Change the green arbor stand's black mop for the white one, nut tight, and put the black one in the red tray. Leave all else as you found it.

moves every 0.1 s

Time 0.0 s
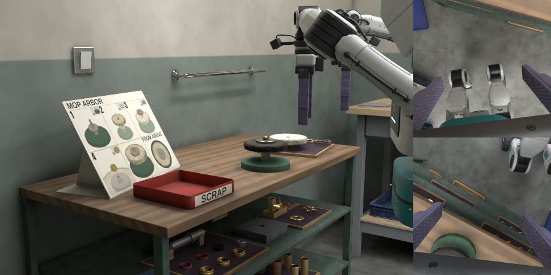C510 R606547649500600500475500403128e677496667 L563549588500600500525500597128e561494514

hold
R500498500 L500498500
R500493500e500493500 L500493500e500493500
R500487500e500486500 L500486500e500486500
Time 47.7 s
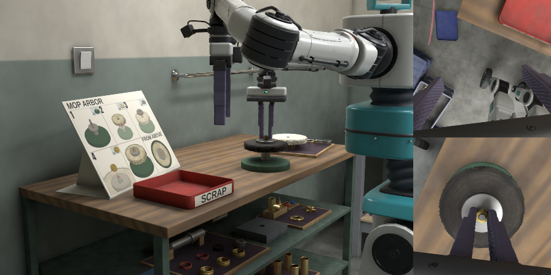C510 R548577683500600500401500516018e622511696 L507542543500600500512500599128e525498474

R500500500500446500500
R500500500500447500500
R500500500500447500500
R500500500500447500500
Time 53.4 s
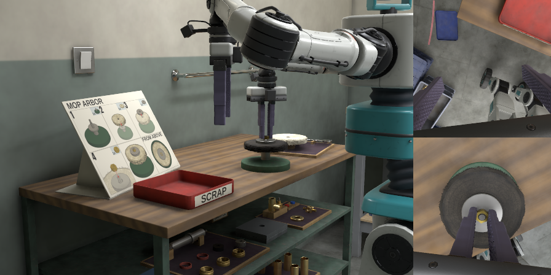C510 R548577683500600500593500536018e622515695 L507542543500600500512500599128e525498474

R500500500500447500500
R500500500500447500500e500493501
R500500500500446500500
R500500500500446500500
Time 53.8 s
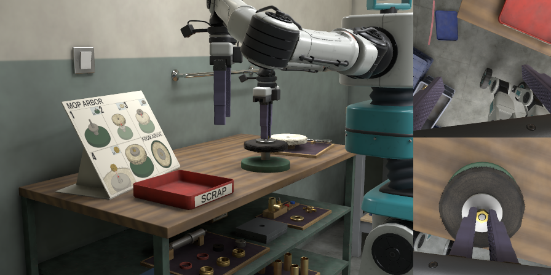C510 R548577683500600500538500592018e622513696 L507542543500600500512500599128e525497474

R500500500500447500500
R500500500500447500500
R500500500500447500500
R500500500500447500500
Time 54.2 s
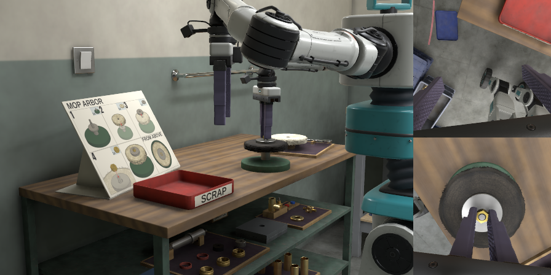C510 R548577683500600500460500592018e622512696 L507542543500600500512500599128e525497474

R500500500500447500500
R500500501500447500500
R500500501500446500500
R500500501500446501500
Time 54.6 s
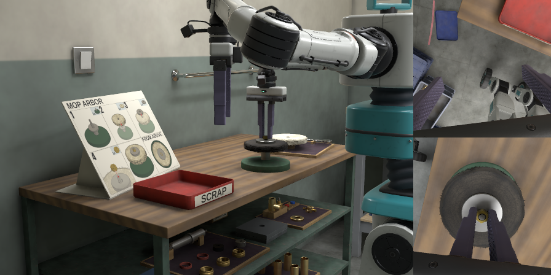C510 R548577683500600500406500534018e622511696 L507542543500600500512500599128e525497474

R500500501500447501500
R500500501500447500500
R500500501501447500500
R500500501501447500500
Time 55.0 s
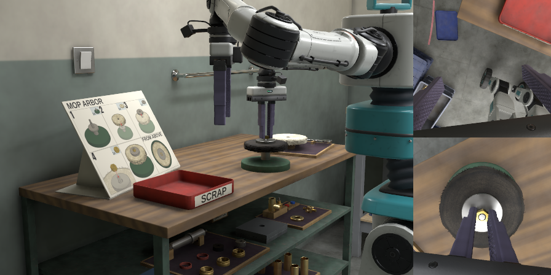C510 R548577683500600500410500456018e622511696 L507542543500600500512500599128e525497474

R500500501500447500500
R500500501500447500500
R500500501501447500500
R500500501500450500500
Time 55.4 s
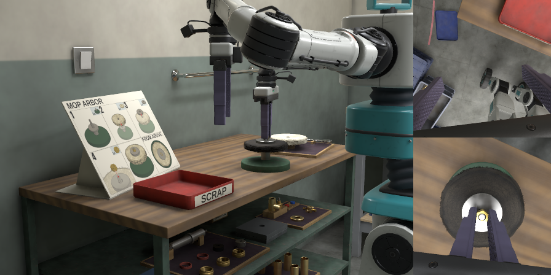C510 R548577683500600500468500405018e622510696 L507542543500600500512500599128e525497474

R500500500500469500500
R500500500501489500500
hold
hold
R500500500500500500511
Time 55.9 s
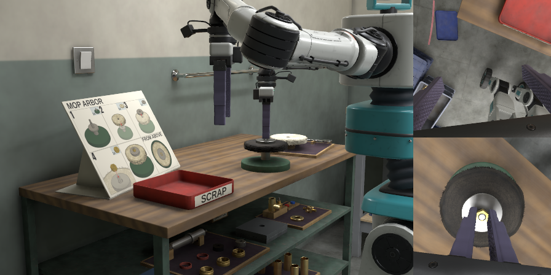C510 R548577683500600500486500401018e622510696 L507542543500600500512500599128e525497474

hold
hold
hold
R499500500500512500500
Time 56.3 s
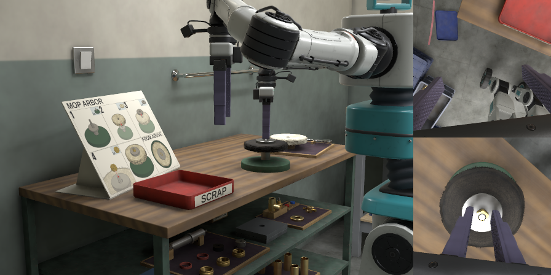C510 R548577683500600500484500401029e622510696 L507542543500600500512500599128e525497474

R499500500500534500500
R500500500500548500500
R501500500500552500500
R501500500500553500500
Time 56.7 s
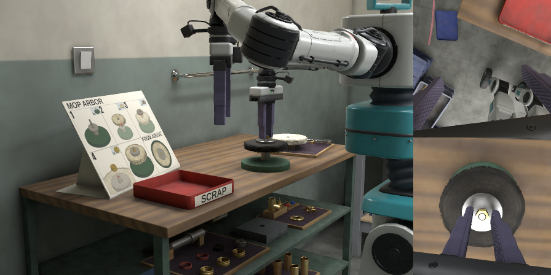C510 R548577683500600500424500435029e622510696 L507542543500600500512500599128e525497474

R500501500500554500500
R500501500500554500500
R500500500500553500500e499498500
R500500500500553500500
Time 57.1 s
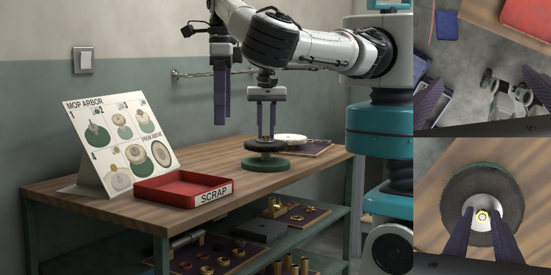C510 R548577683500600500401500510029e622511696 L507542543500600500512500599128e525497474

R500500500500553500500
R500500500500553500500
R500500500500553501500
R500500500500553501500
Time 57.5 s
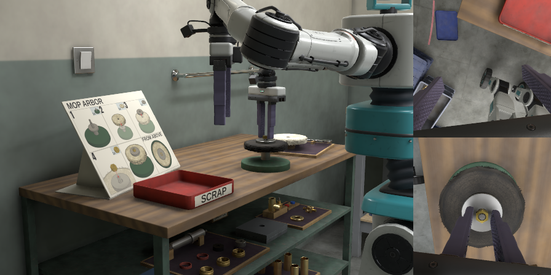C510 R548577683500600500438500579029e622512696 L507542543500600500512500599128e525498474

R500500500500554500500
R500500500500554500500
R499500500500553500500
R500500500500553500500
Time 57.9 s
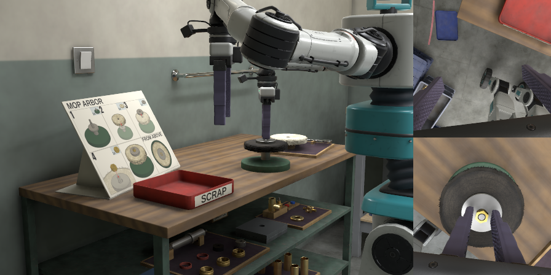C510 R548577683500600500515500599029e622513696 L507542543500600500512500599128e525498474

R500500500500553500500
R500500500500553500500
R500500500500553500500
R500500500500553500500
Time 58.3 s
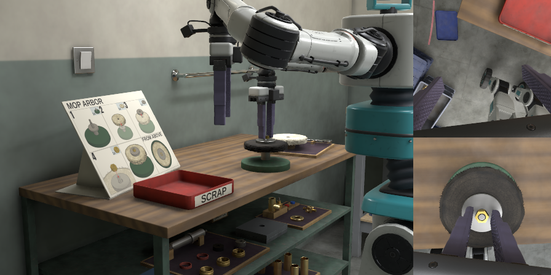C510 R548577683500600500581500558029e622514696 L507542543500600500512500599128e525498474

R500500500500553500500
R500500500500553500500
R500500500500553500500
R500500500500553500500e500500500
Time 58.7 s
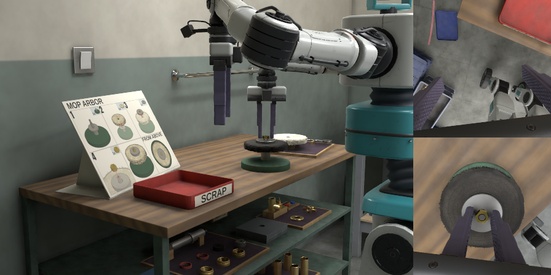C510 R548577683500600500598500482029e622516695 L507542543500600500512500599128e525498474

R500500500500553500500
R500500500500542500500
R500500500500520500500
R500500499500505500500
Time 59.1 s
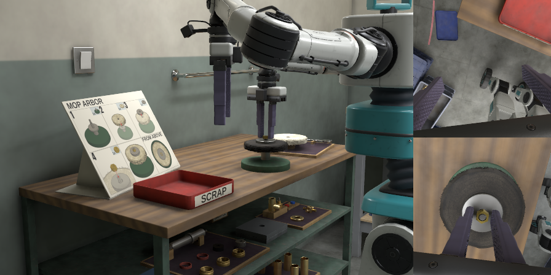C510 R548577683500600500579500438029e622516695 L507542543500600500512500599128e525497474

hold
R500500500500499500471
hold
R500500500500500500500
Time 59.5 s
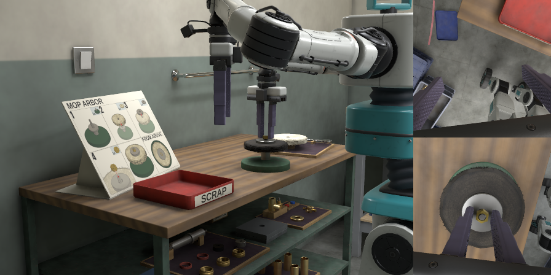C510 R548577683500600500579500439029e622516695 L507542543500600500512500599128e525497474

R500500500
hold
hold
R500500500500488500500
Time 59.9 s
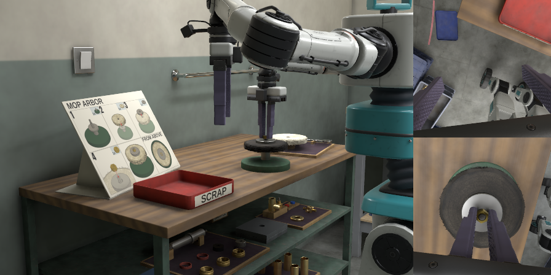C510 R548577683500600500580500440018e622516695 L507542543500600500512500599128e525497474

R500500500500467500500
R500500500500452500500
R500500500500447500500
R500500500500447500500
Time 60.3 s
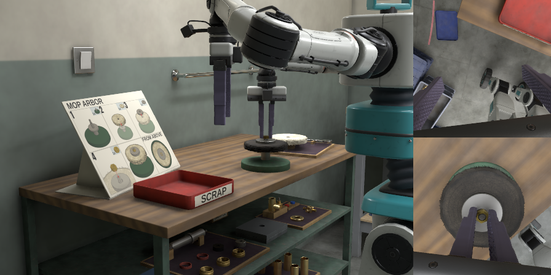C510 R548577683500600500600500507018e622515695 L507542543500600500512500599128e525497474

R500500500500447500500
R500500500500447500500
R500500500500447500500
R500500500500446500500
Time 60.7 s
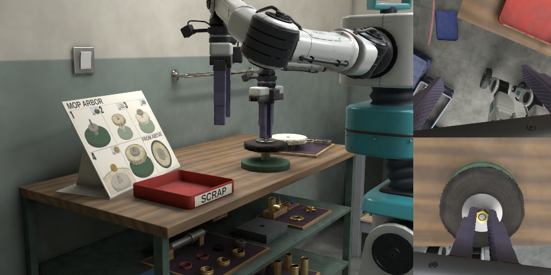C510 R548577683500600500564500576018e622514696 L507542543500600500512500599128e525497474

R500500500500446500500
R500500500500447500500
R500500500500447500500
R500500500500447500500
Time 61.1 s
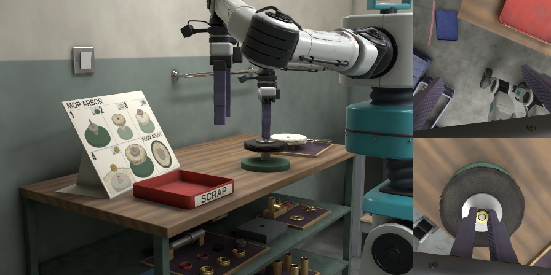C510 R548577683500600500489500599018e622513696 L507542543500600500512500599128e525497474

R500500500500447500500
R500500500500447500500
R500500500500447500500
R500500500500447500500
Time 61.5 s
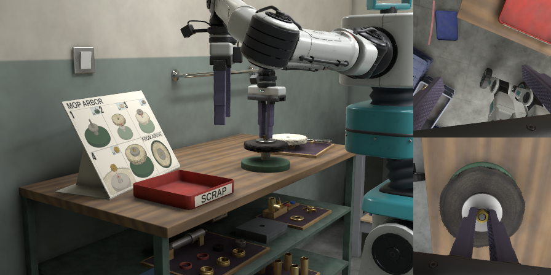C510 R548577683500600500421500561018e622512696 L507542543500600500512500599128e525497474

R500500500500446500500
R500500501500446500500
R500500501500447500500
R500500501500447500500
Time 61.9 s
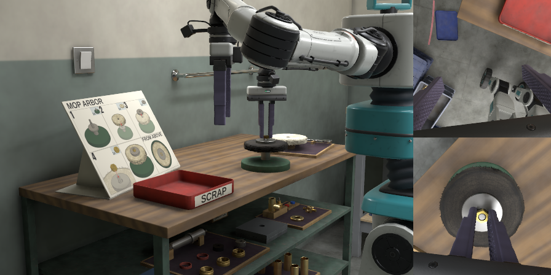C510 R548577683500600500401500485018e622511696 L507542543500600500512500599128e525497474

R500500501500447500500
R500500500500447500500
R500500500500447500500
R500500500500447500500
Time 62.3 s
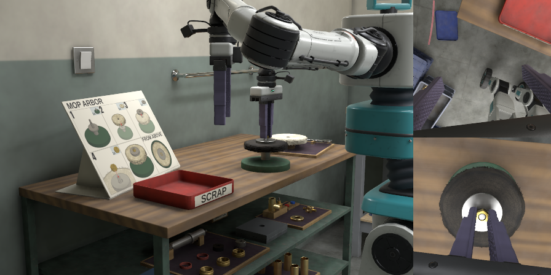C510 R548577683500600500442500419018e622510696 L507542543500600500512500599128e525497474

R500500500500447500500
R500500500500458500500
R500500500500480500500
R500500500500495500500
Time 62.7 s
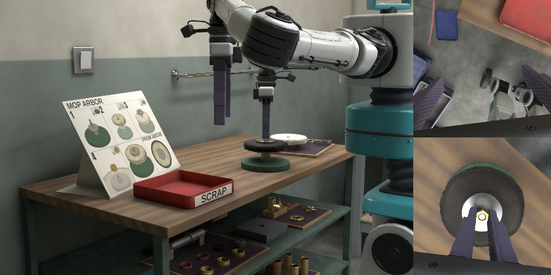C510 R548577683500600500486500401018e622510696 L507542543500600500512500599128e525497474

hold
hold
R500500500500500500511
hold
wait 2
